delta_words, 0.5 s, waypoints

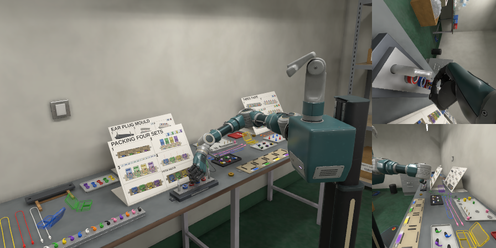R -11 613 1161, -68 70 -21, 30 0 -95, 0, tips 17 38 106, 19 52 108, 7 45 62, -11 43 56, -22 42 51. Base. Camera 668, -1 27 96, 100 5 0

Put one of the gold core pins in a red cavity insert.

R right 1 down 5 tipaway 0 open 1t501503499i501496497m500500500r500500500l500500500 B500500500
